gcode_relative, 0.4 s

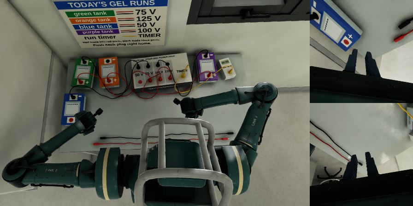R 323 -175 171, 8 -39 -92, 92 -32 21, 21. L 283 429 152, 9 44 -90, -87 -40 -28, 21. Base. Camera 60 59 1193, 30 -1 -95, -3 -100 0

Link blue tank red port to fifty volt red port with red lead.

T1 G91 G1 X-51.8 Y-69.8 Z-29.6 A-10.0 B8.7 C7.5 S20.8
T2 G91 G1 X-26.3 Y-27.4 Z-24.8 A8.9 B10.6 C-8.8 S20.9
